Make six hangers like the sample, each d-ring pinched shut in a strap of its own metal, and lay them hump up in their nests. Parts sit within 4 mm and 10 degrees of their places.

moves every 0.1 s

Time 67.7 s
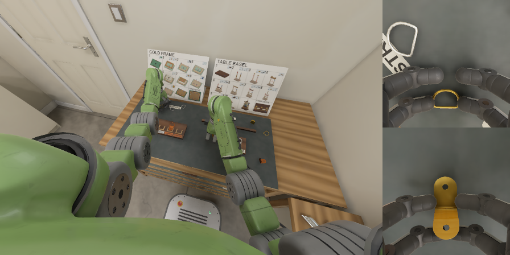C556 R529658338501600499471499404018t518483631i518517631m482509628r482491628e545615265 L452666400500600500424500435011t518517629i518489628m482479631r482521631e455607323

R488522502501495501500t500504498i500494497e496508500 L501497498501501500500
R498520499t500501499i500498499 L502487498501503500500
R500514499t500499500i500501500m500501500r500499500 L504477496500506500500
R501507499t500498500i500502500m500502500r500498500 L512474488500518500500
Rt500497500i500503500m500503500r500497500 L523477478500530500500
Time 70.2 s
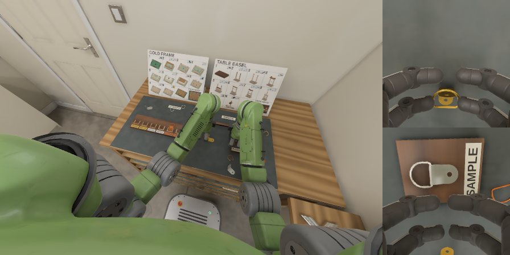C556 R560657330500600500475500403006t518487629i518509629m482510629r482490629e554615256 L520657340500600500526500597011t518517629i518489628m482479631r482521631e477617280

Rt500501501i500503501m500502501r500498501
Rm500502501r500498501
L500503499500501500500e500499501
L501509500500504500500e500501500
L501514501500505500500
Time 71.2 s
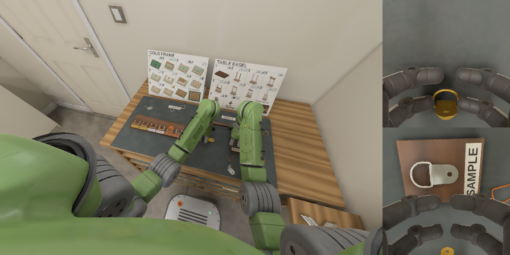C556 R560657330500600500475500403008t518488630i518512630m482512630r482488630e554615256 L521666341500600500530500595011t518517629i518489628m482479631r482521631e477620280

L500505499t500501500i500499500m500508496r500492496
L499504499t500505501i500493502m500502498r500498498
Lt500509502i500486503m500496499r500504499
Lt500509502i500485503m500494500r500506500
Li500490501m500493500r500507500
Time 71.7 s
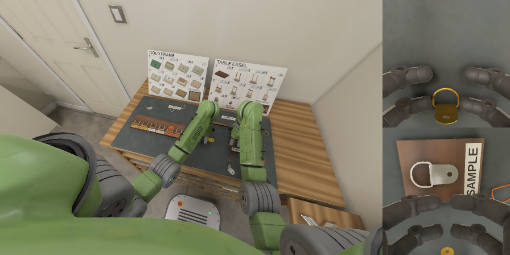C556 R560657330500600500475500403008t518488630i518512630m482512630r482488630e554615256 L521667341500600500530500595034t518526631i518476631m482476630r482525630e477621280

Lm500496500r500504500
Li500498500
hold
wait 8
R494501500 L500498499
R486503503500500499500 L500496499
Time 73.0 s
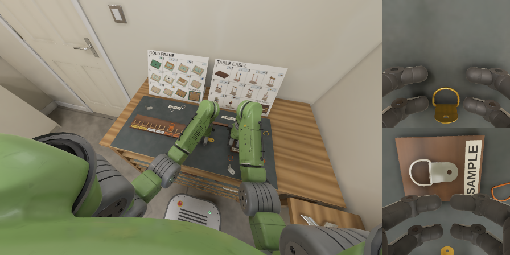C556 R558658330500600500475500403008t518488630i518512630m482512630r482488630e554615256 L521667341500600500530500595038t518527631i518473631m482473630r482527630e477621280

R477505505499501498500 L499493499500500498500
R470506507499502497500 L497489500499500494500
R466507507499502497500 L493489501495499485500
R468507507500502497500 L488493503490499472500
R473506505500502497500 L488498503491499471500
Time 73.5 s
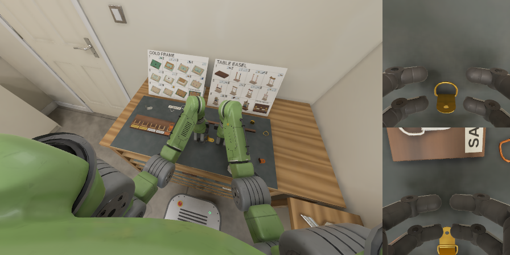C556 R543661334505600498472500404008t518488630i518512630m482512630r482488630e549616260 L518663341527596491529501596038t518527631i518473631m482473630r482527630e471623280

R479504504 L493499501495500482500
R487502502500501499500 L498499499
hold
R500500499
hold
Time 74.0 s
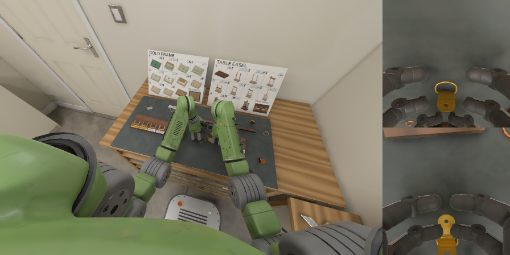C556 R539662335507600498471500404008t518488630i518512630m482512630r482488630e547617262 L518663341536593489530500595038t518527631i518473631m482473630r482527630e468625279

hold
R495503501 Lt500494499i500505500m500505500r500495500
R491508502 L501500500500499500500
R491509502 L502501499i500505500r500495500
R493508501 L502502499t500498500i500505500m500505500r500495500
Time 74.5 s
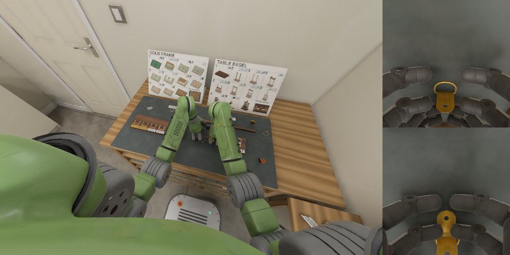C556 R536665336507600498471500404008t518488630i518512630m482512630r482488630e546618263 L519663341536593489529500596027t518521630i518478631m482478630r482522630e468625279

R494506501 L502502498i500505500m500505500r500495500
R496506500 Lt500498500i500505500r500495500
R498507498 L501501498t500497500i500505500m500505500r500495500
R499508497 L502501499t500497500i500505500m500505500r500495500
R500509496 L502501499t500496500i500505500r500495500
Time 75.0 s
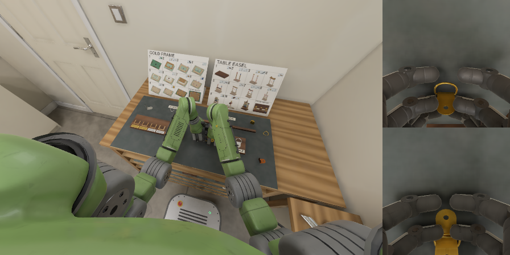C556 R534668337507600499471501404008t518488630i518512630m482511629r482489629e546620263 L519664341536593489529500596017t518518631i518485631m482485630r482515630e468626279

R500511495 L502500499t500496500i500505500m500505500r500495500
R501510495499500500500r500499502 L504500498t500496500i500505500m500505500r500495500
R501510496m500502503r500498503 L507499498t500496500i500503500
R500509497m500503504r500498504 L509499497t500496500
R499509497m500504505r500497505 L511498497t500496500
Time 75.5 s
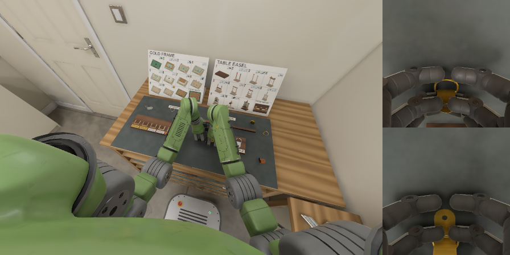C556 R535669337506600500471501404007t518488630i518512630m482509627r482491627e546621263 L522665341536593489529500596005t518512631i518490631m482489630r482510630e469626280

Rm500505506 L513498496t500499499i500503498m500504499r500497499
R498509497m500506507r500495507 L514497495t500497498i500507497m500507497r500493497
R497509498 L513498495t500496497i500509495m500510495r500491495
Rm500507507r500494507 L512497496i500506497m500509496r500493497
R496510497m500508507r500493507 L510498497t500500502i500495503m500498503r500505503
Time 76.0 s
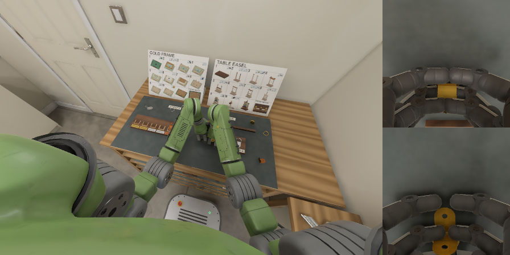C556 R535668337505600500471501404008t518488630i518512630m482509628r482491629e546621263 L525664340536593489529500596000t518509629i518496628m482493628r482505628e470626280

R496509497m500508507r500492507 L507498497t500501502i500495503r500506504
R498507497m500509508 L501498499r500507504
R501503497r500491507 L494497501m500496503r500507504
R504499497m500510507r500490507 L491493502i500499500m500496503
R507495497m500510506 L492489502501500502500t500502500i500497500m500496501r500505501
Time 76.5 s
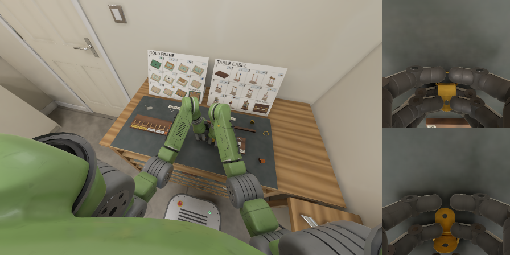C556 R536667336505600499471500404008t518488630i518512630m482513633r482487633e546620263 L523662340536593489529500596002t518509631i518491631m482489632r482512632e469626280

R511491496 L498486500502500507500i500497500m500498499r500501499
R516487494500500500500 L504486498504500512500t500502500r500499499
R524483491500500502500m500496496r500502497 L509488496505500514500m500500499
R532482489501500503500m500493495r500506495 L511492495504500513500
R536485488501500502500m500493495r500506495 L508495496502500508500
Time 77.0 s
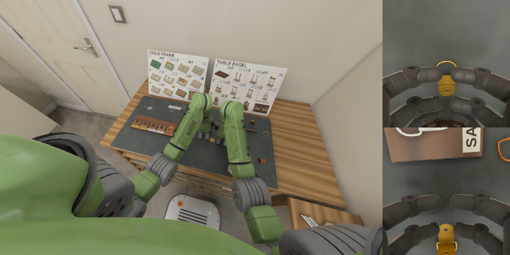C556 R547660333502600500471500404008t518488630i518512630m482514632r482485633e550617259 L525657339518598495529500596007t518512631i518488631m482488631r482512631e474620281

R536490488501500502500 L503498498
R531494490500500502500
R524496492
R514498495
R505499497500500500500
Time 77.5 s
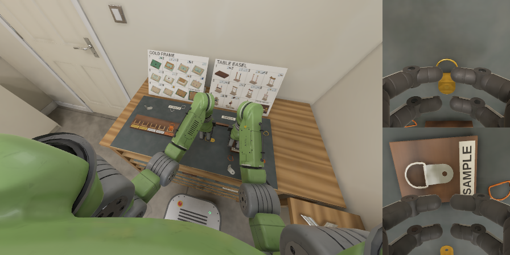C556 R559657329500600500471500404008t518488630i518512630m482512631r482488631e554616255 L525657339517598495529500596007t518512631i518488631m482488631r482512631e475619281

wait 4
L499500499
hold
L499500500
hold
hold
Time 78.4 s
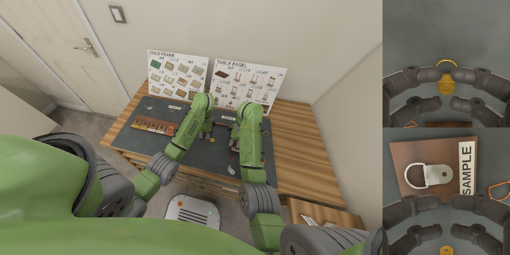C556 R559657329500600500471500404008t518488630i518512630m482512631r482488631e554616255 L525657340517598495529500596007t518512631i518488631m482488631r482512631e475620281

hold
R507499498 L501500499500500501500
R514498496 L502501499
R518497495 L502507498
R516497495 L501513498
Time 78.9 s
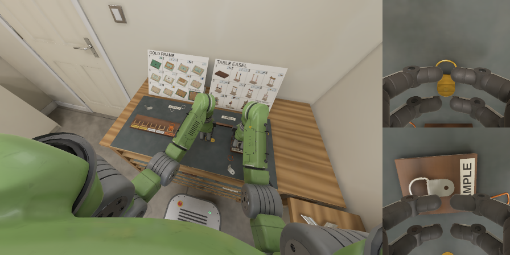C556 R565657328499600500471500404008t518488630i518512630m482512631r482488631e555615254 L526659339516599495529500596007t518512631i518488631m482488631r482512631e475620281

R510498497 L499515497
L499512496
R500500499 L500512495501500502500
L503512495501500505500
L506512495501500507500m500500503r500498502
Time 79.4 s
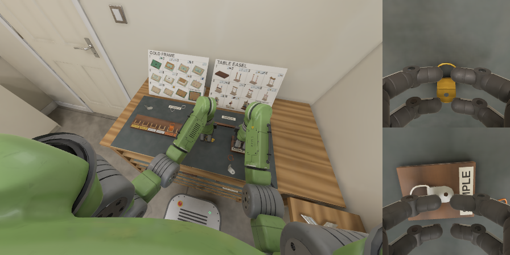C556 R567657328500600500471500404008t518488630i518512630m482512631r482488631e557615254 L527661340514599497529498596007t518512631i518488631m482488628r482514628e476622281

L508512494501500508500
L507512494501500509500m500500504r500497503
L506512495501500509500m500500505r500497504
L504513496501500508500
L502515496501500507500
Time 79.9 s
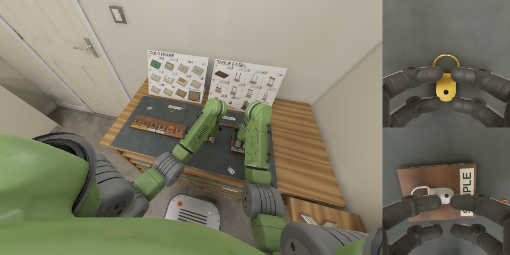C556 R566657328500600500471500404008t518488630i518512630m482512631r482488631e556615254 L530663339503600500529499596007t518512631i518488631m482488630r482513630e480620281

L500516497501500507500m500500504r500497503
L499516497501500507500
L498514498501500506500m500500503
L497512498m500500502
L497510498500500503500
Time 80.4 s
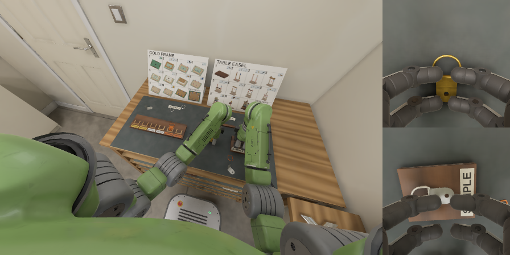C556 R566657328500600500471500404008t518488630i518512630m482512631r482488631e556615254 L531667338496600502529499596007t518512631i518488631m482489631r482510631e482620281

L497508498500500504500r500500501
L498508498501500504500
L497510498501500504500m500498502r500502501
L497511497r500503501
L497513497m500497503r500504502
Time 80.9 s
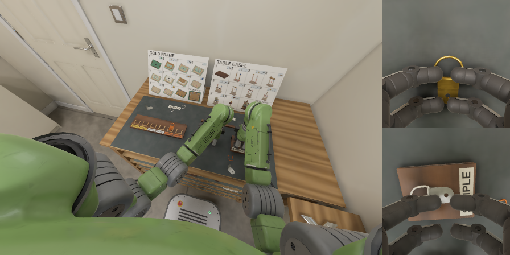C556 R566657328500600500471500404008t518488630i518512630m482512631r482488631e556615255 L531668338493600503529499596007t518512631i518488631m482490629r482509629e483620281

L496514497r500504503
L496514497m500495504r500505503
L496514497i500499501m500494505r500505504
L496513498r500505505
L497507499499500501500i500498502m500493507r500506506
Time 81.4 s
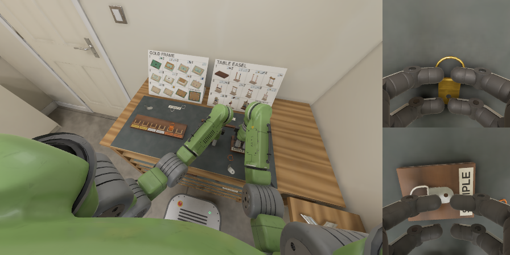C556 R567657328500600500471500404008t518488630i518512630m482512631r482488631e556615255 L531668338493600503529499596006t518512631i518490629m482491628r482510628e483621281

L498501500498500500500t500503500i500495502m500489507r500509506
L497494501t500509500i500488502m500482506r500517506
L494488502499500499500t500513501i500484501m500474504r500524504
L487484503499500497500t500511501i500489500m500479501r500522501
L480482505499500496500t500506500m500496497r500506497
